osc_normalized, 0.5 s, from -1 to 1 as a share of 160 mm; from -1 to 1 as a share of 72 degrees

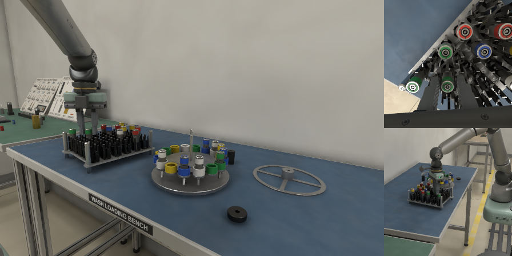R 410 325 91, 0 0 -100, 66 -75 0, 27. Camera 63 -293 243, 82 53 -21, 55 -84 3

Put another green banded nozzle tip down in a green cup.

[0.000, 0.000, 0.000, 0.000, 0.000, 0.000, 1.00]
